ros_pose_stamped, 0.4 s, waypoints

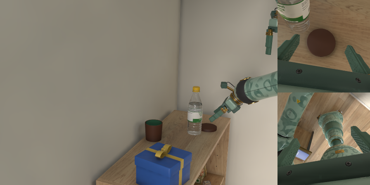R 409 47 1445, 0 0 -100, 0 -100 0, 110. L 626 184 1121, 48 51 -72, 73 -69 0, 98. Camera -639 1014 1663, 90 -33 -28, -34 -94 0
right_pose: {position: {x: 0.4087, y: 0.0473, z: 1.4450}, orientation: {x: 1.000, y: 0.001, z: 0.000, w: 0.000}}
right_gripper: {position: 0.1100}
left_pose: {position: {x: 0.6257, y: 0.1844, z: 1.1215}, orientation: {x: -0.851, y: -0.367, z: -0.345, w: 0.151}}
left_gripper: {position: 0.0978}

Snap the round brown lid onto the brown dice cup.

right_pose: {position: {x: 0.4087, y: 0.0471, z: 1.4448}, orientation: {x: 1.000, y: 0.001, z: 0.000, w: 0.000}}
left_pose: {position: {x: 0.6402, y: 0.2019, z: 1.0675}, orientation: {x: -0.851, y: -0.367, z: -0.344, w: 0.151}}
